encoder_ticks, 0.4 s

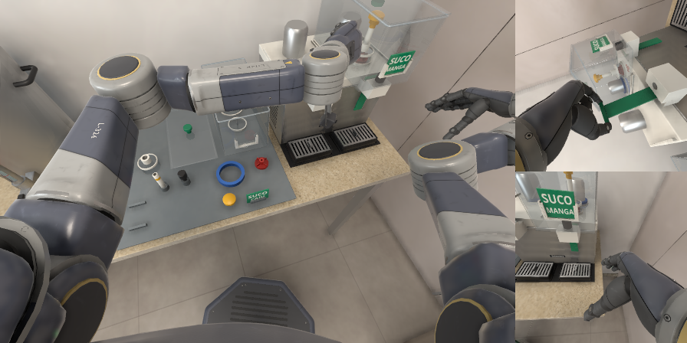R joints 22 71 53 49 -4 -103 -42, 589 -438 206, -3 50 -87, 100 5 0, 96, tips 15 -12 123, 21 106 124, 4 106 125, -13 107 122, -28 104 102. L joints 1 89 -87 79 14 -63 8, 648 -103 349, 87 34 -35, -40 91 -12, 26, tips 14 -19 124, 14 -75 125, 6 -45 63, -10 -43 56, -22 -42 51. Torso joints 576. Base. Head 6 57. Camera 104 5 637, 54 5 -84, 10 -100 0
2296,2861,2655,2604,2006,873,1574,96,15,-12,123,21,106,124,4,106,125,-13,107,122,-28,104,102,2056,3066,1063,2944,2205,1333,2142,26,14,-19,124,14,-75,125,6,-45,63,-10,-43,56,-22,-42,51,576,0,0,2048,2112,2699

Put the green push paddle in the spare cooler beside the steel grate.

2296,2861,2655,2603,2006,873,1574,96,15,-12,123,21,106,124,4,106,125,-13,107,122,-28,104,102,2048,3065,1059,2934,2214,1328,2129,11,18,-55,112,19,-40,113,6,-45,63,-11,-42,56,-21,-42,51,576,0,0,2048,2113,2699
